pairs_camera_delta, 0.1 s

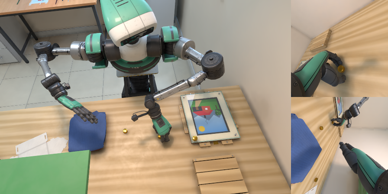R -327 125 830, -3 99 10, 99 4 -12, 30, tips 55 104 74, 27 144 97, 5 153 102, -18 145 97, -40 123 85. L 79 207 955, 7 56 82, -56 -66 50, 38, tips 15 -19 124, 24 -73 126, 6 -73 125, -10 -40 66, -21 -39 59. Base. Camera 922, -6 -56 -82

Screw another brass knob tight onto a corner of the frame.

R: position x=+0 y=+0 z=+0 grip=+1 thumb thumb_x=+0 thumb_y=+0 thumb_z=+0 index index_x=+0 index_y=+0 index_z=+0 middle middle_x=+0 middle_y=+0 middle_z=+0 ring ring_x=+0 ring_y=-1 ring_z=+0 little little_x=+0 little_y=+1 little_z=-1 | L: position x=-1 y=-1 z=-1 rotation rx=+0.0 ry=+0.2 rz=-0.1 grip=-8 thumb thumb_x=+0 thumb_y=-4 thumb_z=+0 index index_x=+0 index_y=+5 index_z=+0 middle middle_x=+0 middle_y=+5 middle_z=+0 ring ring_x=+0 ring_y=+0 ring_z=+0 little little_x=+0 little_y=+0 little_z=+0 | base forward=+0 left=+0 turn_left=+0.0
